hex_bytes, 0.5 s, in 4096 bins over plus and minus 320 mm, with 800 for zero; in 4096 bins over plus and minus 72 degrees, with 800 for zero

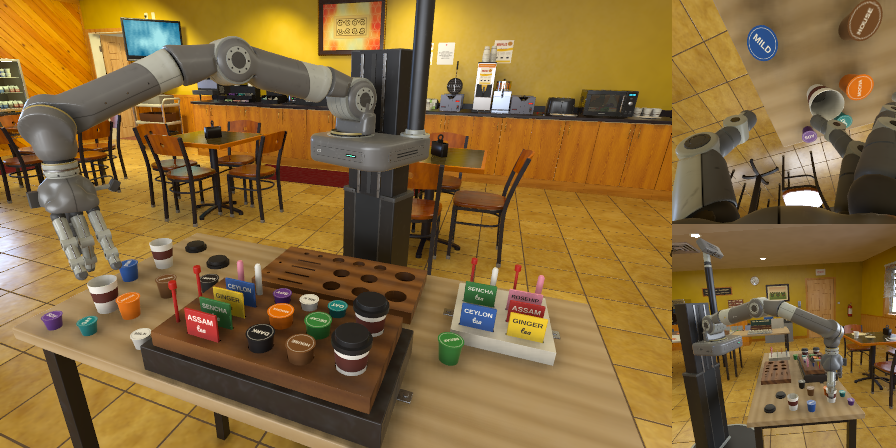R -546 368 764, 0 100 0, 71 0 -70, 74, tips 0 -50 176, 30 123 158, 0 47 178, -30 123 158. Base. Camera 478, 0 36 93, 100 -1 0

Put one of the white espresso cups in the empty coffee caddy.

81E8C47D67FF7FE8BE81F800800800800800800800800800800800800800800800
